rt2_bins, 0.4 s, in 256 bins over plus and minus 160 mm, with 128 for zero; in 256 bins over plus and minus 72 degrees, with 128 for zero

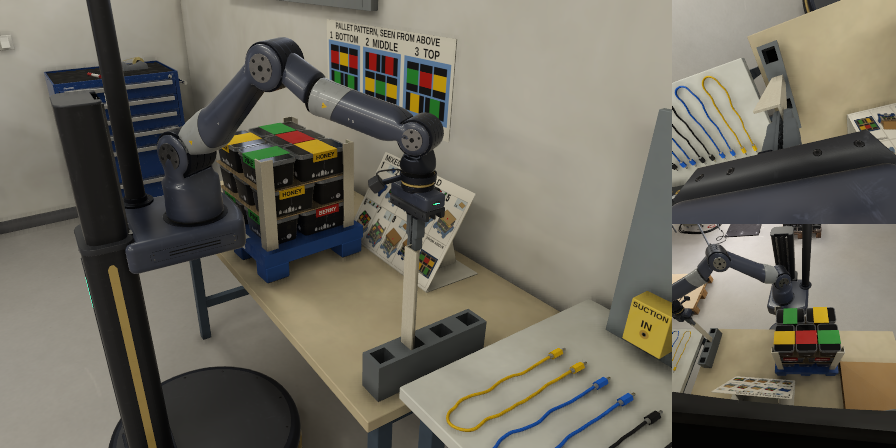R 366 -529 325, 0 0 -100, -4 100 0, 3. Base. Camera -231 -1309 841, 43 79 -44, 88 -48 -2

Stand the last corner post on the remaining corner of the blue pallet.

0 128 128 189 128 128 128 255 128 128 128
